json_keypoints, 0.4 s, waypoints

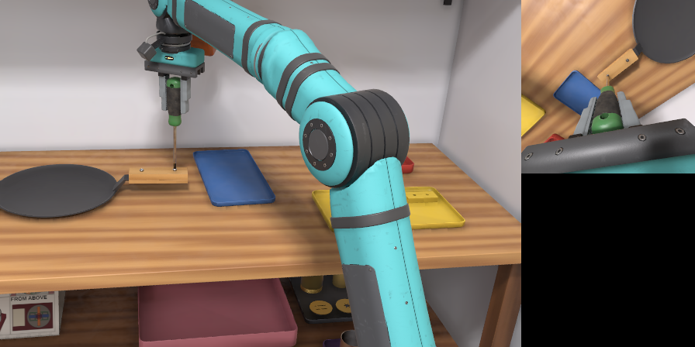R 714 475 198, 3 -1 -100, 26 97 0, 32. Camera -545 247 636, 91 3 -42, 6 -100 6
{"arm": {"points": [709.4, 475.6, 318.1, 706.9, 450.0, 198.1, 720.2, 499.8, 198.3]}}

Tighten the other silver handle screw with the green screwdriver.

{"arm": {"points": [713.3, 479.3, 315.4, 693.6, 469.9, 195.5, 734.2, 480.3, 195.4]}}
